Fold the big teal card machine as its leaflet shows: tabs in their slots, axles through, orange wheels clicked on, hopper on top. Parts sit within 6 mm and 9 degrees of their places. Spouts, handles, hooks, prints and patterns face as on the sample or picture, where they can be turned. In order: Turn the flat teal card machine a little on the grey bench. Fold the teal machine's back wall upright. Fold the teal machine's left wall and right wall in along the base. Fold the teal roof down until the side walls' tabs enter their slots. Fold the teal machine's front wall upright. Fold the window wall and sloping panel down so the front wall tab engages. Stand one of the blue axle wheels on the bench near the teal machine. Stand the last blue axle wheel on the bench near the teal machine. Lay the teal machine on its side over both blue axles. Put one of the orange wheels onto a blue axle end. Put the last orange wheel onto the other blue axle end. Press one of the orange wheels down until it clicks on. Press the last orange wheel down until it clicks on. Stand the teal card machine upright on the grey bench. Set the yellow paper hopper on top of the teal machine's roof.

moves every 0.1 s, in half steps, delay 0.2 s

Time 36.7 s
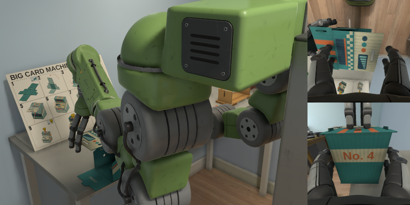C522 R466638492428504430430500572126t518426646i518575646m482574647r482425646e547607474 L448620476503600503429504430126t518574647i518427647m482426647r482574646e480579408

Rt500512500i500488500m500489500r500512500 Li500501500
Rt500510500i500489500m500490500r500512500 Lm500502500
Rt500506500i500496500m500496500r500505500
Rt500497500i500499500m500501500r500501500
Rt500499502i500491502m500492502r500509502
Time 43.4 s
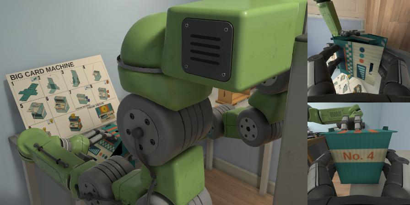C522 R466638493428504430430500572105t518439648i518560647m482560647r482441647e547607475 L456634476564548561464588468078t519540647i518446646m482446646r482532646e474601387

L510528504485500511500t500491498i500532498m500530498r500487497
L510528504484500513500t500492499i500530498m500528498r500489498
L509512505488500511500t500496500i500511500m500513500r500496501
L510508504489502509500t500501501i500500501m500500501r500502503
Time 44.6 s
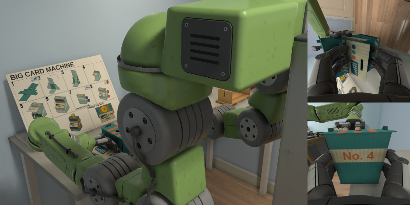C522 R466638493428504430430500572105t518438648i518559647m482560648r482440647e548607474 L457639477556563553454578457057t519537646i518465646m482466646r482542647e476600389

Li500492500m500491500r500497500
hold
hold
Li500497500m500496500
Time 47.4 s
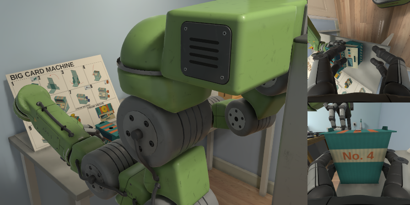C522 R458638500429504429429500571105t518438648i518559648m482560648r482440647e540602485 L446623460540583538439555443064t519540647i518460647m482460647r482540647e477589385

L501498496
hold
hold
hold
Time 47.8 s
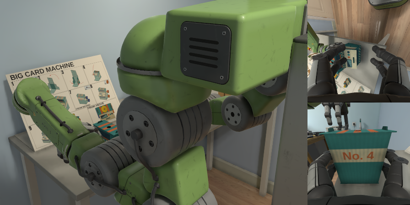C522 R457638501429505430430500571105t518438648i518559648m482560648r482440647e539602486 L445622459539584537439554442064t519540647i518460646m482460647r482540647e476588386

hold
R501498496 L501500498
hold
R503498497 L501500498
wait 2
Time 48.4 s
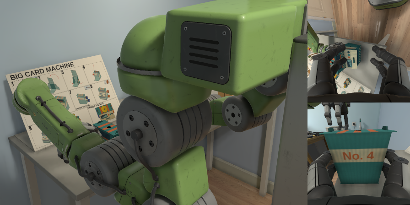C522 R458638501429505430430500571105t518438648i518559648m482560648r482440647e539603485 L445622459539584537439554442064t519540647i518460646m482460647r482540647e476588386

Rt500505501i500487501m500487501r500514501
Rt500501501i500497501m500497501r500503501
Rt500499500i500501500m500501500r500499500
Rt500499500i500501500m500501500r500499500
Rt500499500i500502500m500502500r500498500
Rt500498500i500502500m500502500r500498500
Rt500493500i500507500m500507500r500492500
Rt500493499i500507500m500507500r500492500
hold
Rt500499499i500503499m500502499
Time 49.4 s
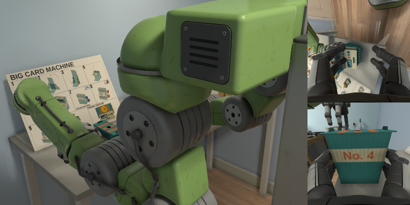C522 R458638501429505430430501571119t518432648i518566647m482567647r482433647e539603486 L445622459539584537439554442064t519540647i518460646m482460647r482540647e476588386

Rm500501499
hold
R504498498501498498500
R509494505507498495500
R516488512512500489500e514506493
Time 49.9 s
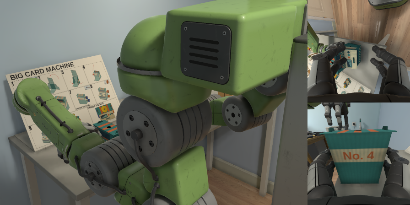C522 R458638501429505430430501571126t518429646i518571646m482570647r482429647e539602486 L445622459539584537439554442064t519540647i518460646m482460647r482540647e476588386

R522484517517500483500
R526482519519500482500
R524482521517500483500
R520486517516500485500
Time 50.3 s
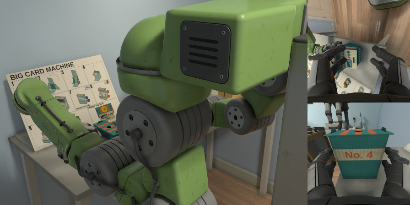C522 R461636504431518430429500571126t518429646i518571646m482571646r482429647e543602484 L445622459539584537439554442064t519540647i518460646m482460647r482540647e476588386

R514488512512500489500
R510492506508500494500
R506496502
hold
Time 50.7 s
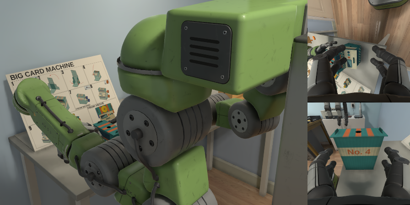C522 R465634508433531433430500571126t518429646i518571646m482571646r482429647e544601483 L445622459539584537439554442064t519540647i518460646m482460647r482540647e476588386

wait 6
Rt500499500i500501500m500501500r500499500
Rt500498500i500502500m500502500r500498500
Rt500498500i500503500m500503500r500498500
Rt500498500r500498500
hold
hold
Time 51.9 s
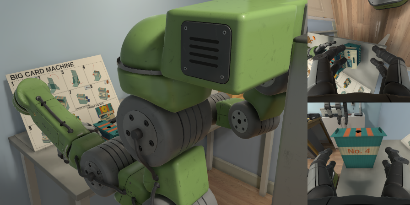C522 R465634508433532433429500571126t518426646i518574646m482574646r482426646e544601483 L445622459539584537439554442064t519540647i518460646m482460647r482540647e476588386

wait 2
R507482501511498502500t500505500i500495500m500495500r500505500 L501490498t500496500i500504500m500504500r500496500
R510468506527496505500t500511500i500490500m500490500r500510500 L501482498500500503500t500491500i500510500m500510500r500491500
R515466510542494507500t500513500i500488500m500488500r500512500 L500480500499500507500t500488500i500512500m500512500r500488500
R518476510550492509500t500510500i500488500m500488500r500512500e505498491 L499482502499498510500t500488500i500512500m500512500r500488500e499510507
R518484513556488509500t500507500i500488500m500488500r500512500e505494491 L496486502498496514500t500488500i500512500m500513500r500487500e501518508
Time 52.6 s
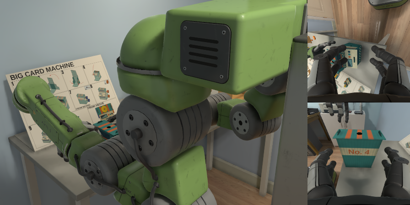C522 R466630510433539437428489569117t518434647i518567647m482566647r482433647e546601481 L445620459538585537438553442053t519534647i518465646m482465647r482535647e476588386

R518488513557486507500t500505500i500488500m500488500r500512500 L495494503497496516500t500497500i500504500m500505499r500495499
R518490513559484506500t500505500i500488500m500488500r500512500 L495500506496496517500t500492498i500512497m500512497r500488497
R519492514556480503500t500505500i500488500m500488500r500512500 L493504505496496520500t500498500i500503500m500503500r500496500
R519494514554478502500t500507500i500488500m500488500r500512500 L495508503496496523500t500495499i500506499m500506499r500494499
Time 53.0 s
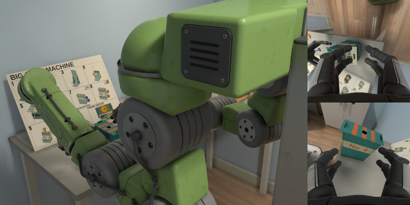C522 R470628513436559451424460552093t518444647i518552647m482552647r482448647e548601476 L444618460528589536434545440031t519523647i518476646m482477647r482523647e478591387

R518494513554476499500t500508500i500488500m500488500r500512500 L496510502494496522500t500491497i500512496m500512496r500488496
R518496513554476496500t500509500i500488500m500488500r500512500 L500510497496496520500t500501501i500499501m500498501r500501501
R518496513552474495500t500510500i500488500m500488500r500512500 L501508493496496520500
R521496513552472492500t500509500i500488500m500488500r500512500 L504504490494496522500
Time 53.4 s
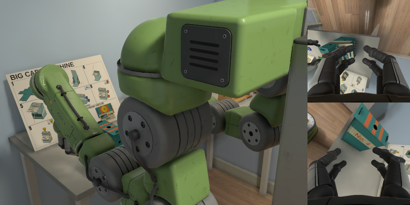C522 R475627518443577472418445514067t518453647i518537647m482536647r482463647e548603473 L442620461511594533429531436011t519515644i518487644m482488644r482512644e481595387

R519496511550470488500t500511500i500488500m500488500r500512500 L506498487494496522500
R519496511549470487500t500512500i500495500m500495500r500505500 L509494487496496520500m500499500
R521496510547468485500t500512500i500495500m500495500r500505500 L509494487496496520500r500501500
R523496507545468481500t500512500i500496500m500496500r500504500 L508496488496496520500
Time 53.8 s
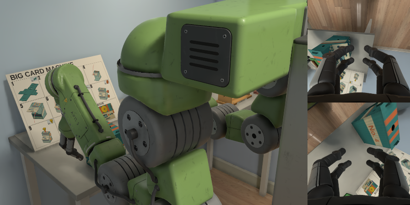C522 R479627521452587489415451481044t518464647i518525647m482524647r482475647e547606469 L442621459497595530428519433024t519520647i518481647m482480647r482519647e485599386

R523496504545468478500t500501499i500496499m500495499r500505499 L508498488496496517500
R521496497544468477500t500505498i500489497m500489497r500511497 L506498490495498515500
R518500489539468476500t500504500i500499500m500499500r500501500 L504500490495498512500
R515504486531472476500t500505500i500496499m500496499r500504499 L502502491496498510500
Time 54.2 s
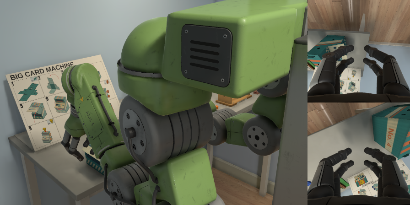C522 R484627523465593510419475447030t518475646i518520646m482520646r482480646e546610465 L443620457483595527428507431024t519520647i518480647m482480647r482520647e489601384

R508506488523480483500t500499501i500504501m500505501r500496501 L501502493498498509500
R504506493512488489500t500500501i500502501m500502501r500498501
Rt500501500i500503501m500504501r500496501e490518502 Le494520510
R501498498500500500500t500502500i500502501
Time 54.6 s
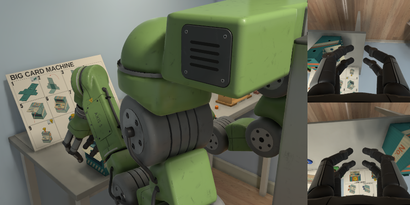C522 R486628521476594524428499431023t518478646i518517646m482517646r482483646e545613460 L443621455476594525429500430024t519520647i518480647m482480647r482520647e491603383

hold
R501498498
L503498497
R501488498e496496505 L503490497e500490500
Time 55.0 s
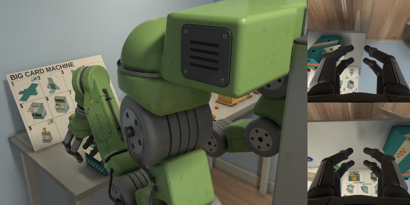C522 R486628521476594524429500430024t518480646i518520647m482520646r482480647e545614461 L443621455476594525429500430024t519520647i518480647m482480647r482520647e490605385

R501474498e495484506 L501474498e499478502
R501464498e496474505 L501464498e497470503
R501468498e499470502 L501466498e499470502
R501468498e499470502 L501468498e500470500
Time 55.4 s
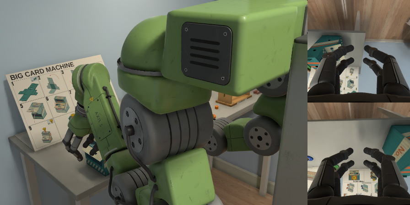C522 R487624521476594524428500430024t518480646i518520647m482520646r482480647e544611462 L443617455476594525428500430024t519520647i518480647m482480647r482520647e490601385

R501468498e499470502 L501468498e500470500
R501468498e499470502 L500468497e499470502
R501472498e500472500 L500472497e498474499
R501472498e500472500 L501472498e500474500
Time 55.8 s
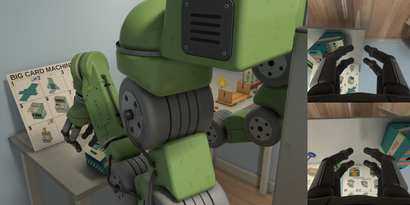C522 R486618521476594524428500430024t518480646i518520647m482520646r482480647e544604462 L443610455476594525428500430024t519520647i518480647m482480647r482520647e490595385

R500472497e500472500 L501472498e500474500
R500470497e499472502 L501470498e500472500
R503470497e499474502 L501472498e500472500
R501472498e500474500 L503474497e500474500
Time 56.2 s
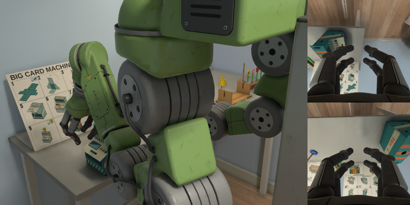C522 R486612521476594524428500430024t518480646i518520647m482520646r482480647e544598462 L443604455476594525428500430024t519520647i518480647m482480647r482520647e490589385

R501478498e501476498 L503478497e500478500
Re501486498 L501488498e498486499
Le499496502
Re500500500 Le499500502
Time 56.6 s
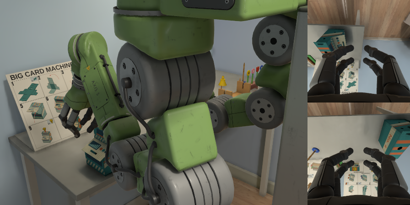C522 R486607521476594524428500430024t518480646i518520647m482520646r482480647e544594461 L443600455476594525428500430024t519520647i518480647m482480647r482520647e490584384

hold
hold
B500499500
B502495500
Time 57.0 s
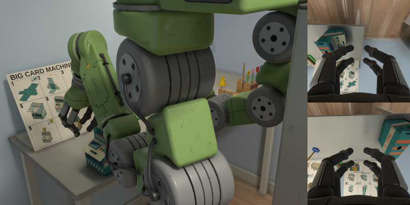C522 R486607521476594524428500430024t518480646i518520647m482520646r482480647e544594461 L443600455476594525428500430024t519520647i518480647m482480647r482520647e490584384

B506489500
B510481500
B514474500
B517467500
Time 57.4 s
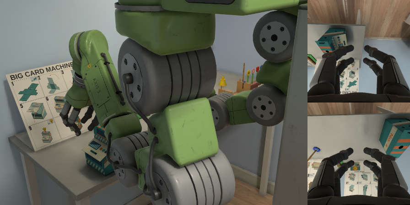C522 R488606525477594525428501430024t518480646i518520647m482520646r482480647e546594466 L444599459477594525428501430024t519520647i518480647m482480647r482520647e491584389

B521461500
B524455500
B526451500
B527447500
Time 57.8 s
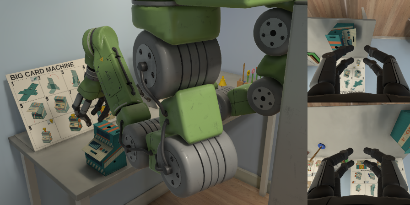C522 R493607543476594524428500430024t518480646i518520647m482520646r482480647e551594483 L450600477476594525428500430024t519520647i518480647m482480647r482520647e497584407

B530443500
B532439500
B533437500
B534436500
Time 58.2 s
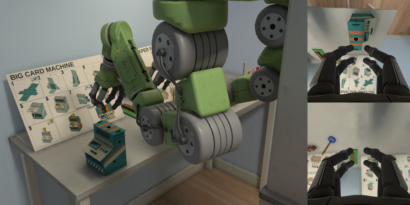C522 R502607568476594524428500430024t518480646i518520647m482520646r482480647e560594509 L459600502476594525428500430024t519520647i518480647m482480647r482520647e505584432

B534436500
B534436500
B533438500
B532440500
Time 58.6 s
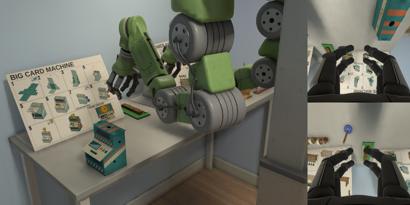C522 R511607599476594524428500430024t518480646i518520647m482520646r482480647e569594539 L468600533476594524429500430024t519520647i518480647m482480647r482520647e515584462

B530442500
B528445500
B526450500
B524455500
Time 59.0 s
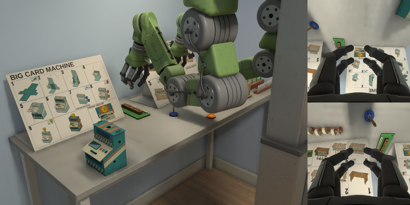C522 R521607629476594524428500430024t518480646i518520647m482520646r482480647e578594565 L478600563476594524429500430024t519520647i518480647m482480647r482520647e523584488

B521461500
B517467501
B514474501
B510480500
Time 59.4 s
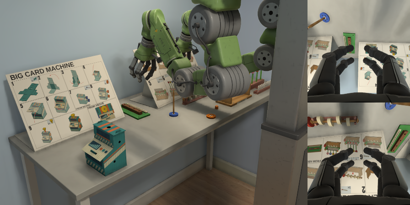C522 R526607645476594524429500430024t518480646i518520647m482520646r482480647e584594584 L483600578476594524429500430024t519520647i518480647m482480647r482520647e529584507

B507487499
hold
hold
hold
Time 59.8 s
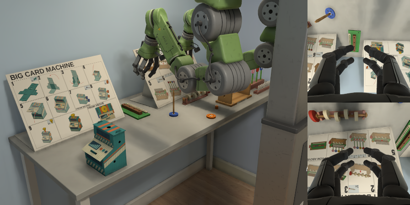C522 R528607651476594524429500430024t518480646i518520647m482520646r482480647e586594590 L485600585476594524429500430024t519520647i518480647m482480647r482520647e531584513

hold
hold
hold
R521486516 L503490503
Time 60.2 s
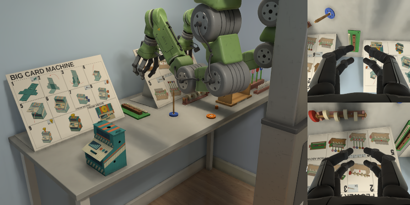C522 R527607650476594524428500430024t518480646i518520647m482520646r482480647e585594590 L485600584476594525429500430024t519520647i518480647m482480647r482520647e531584513

R540474527 L506482502
R561480542 L515482505
R576494553 L523492510
R586504559 L529504515
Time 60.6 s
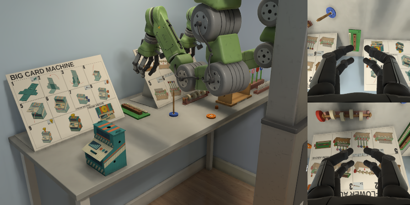C522 R535604656476594524429500430024t518480646i518520647m482520646r482480647e588592593 L486597585476594525429500430024t519520647i518480647m482480647r482520647e531582514

R588510560 L531516519
R585514560 L533522520
R585514560 L533522520
R586510556 L534520519
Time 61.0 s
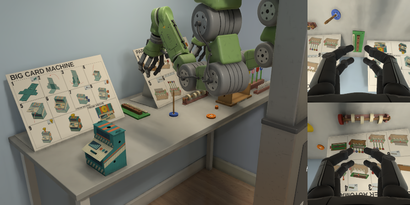C522 R553606669476594524429499430024t518480646i518520647m482520646r482480647e596592598 L492600589476594524429500430024t519520647i518480647m482480647r482520647e533583515

R588510555e533494523 L534518519
R588510555e532492527 L537516519
R588510555e532492530 L537514521
R586508556 L537516521
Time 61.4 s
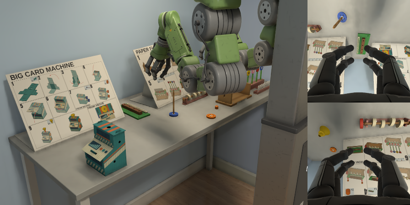C522 R574609683476594524429499430024t518480646i518520647m482520646r482480647e603591604 L501604594476594524429500430024t519520647i518480647m482480647r482520647e536585516

R586506556 L534514522
R586506556 L534514522500500500500
R586502556 L534516522
R586500556 L531518519
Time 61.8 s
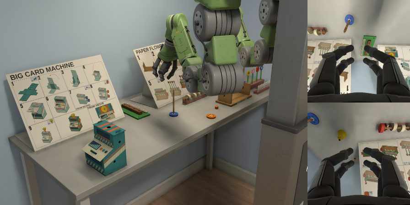C522 R591611694476594524429499430024t518480646i518520647m482520646r482480647e611589611 L507607599476594524429500430024t519520647i518480647m482480647r482520647e538586518

R586500556 L528522516
R585502558 L521524513
R582504558 L515524510
R578510557 L509524505
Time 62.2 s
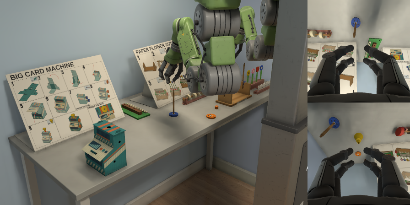C522 R610612707476594524429499430024t518480646i518520647m482520646r482480647e619583621 L513612603476594524429500430024t519520647i518480647m482480647r482520647e539587520

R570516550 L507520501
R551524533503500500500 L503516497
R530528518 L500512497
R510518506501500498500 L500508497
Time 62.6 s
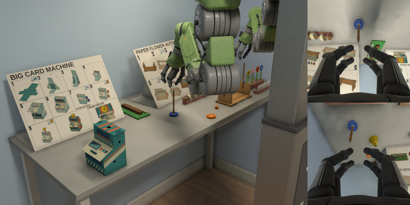C522 R624616718475594524429499430024t518480646i518520647m482520646r482480647e627576629 L515617605476594524429500430024t519520647i518480647m482480647r482520647e540589519

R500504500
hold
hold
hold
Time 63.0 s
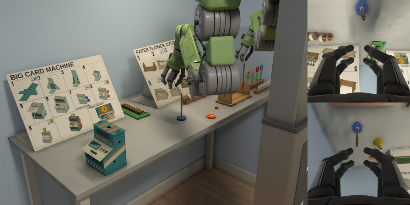C522 R626619719476594524429500430024t518480646i518520647m482520646r482480647e627576629 L515618605476594524429500430024t519520647i518480647m482480647r482520647e540590519

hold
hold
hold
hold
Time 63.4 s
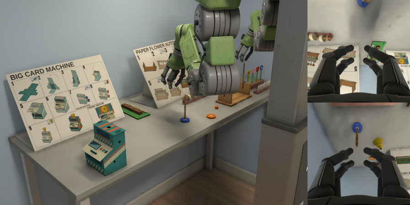C522 R626619719476594524429500430024t518480646i518520647m482520646r482480647e627577629 L515618605476594524429500430024t519520647i518480647m482480647r482520647e540590519

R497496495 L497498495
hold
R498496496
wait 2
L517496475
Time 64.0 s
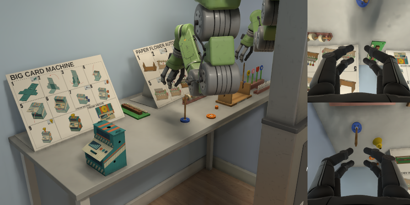C522 R625618718476594524429500430024t518480646i518520647m482520646r482480647e627577629 L514618604476594524429500430024t519520647i518480647m482480647r482520647e540590519

L533494452
L545494439e516510448
L549496434e516510445
L545502441e511508451
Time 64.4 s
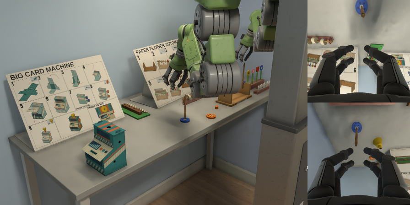C522 R625618718476594524429500430024t518480646i518520647m482520646r482480647e627577629 L520617597476594525429500430024t519520647i518480647m482480647r482520647e542591511

L534506455
L518504476
hold
L500500497
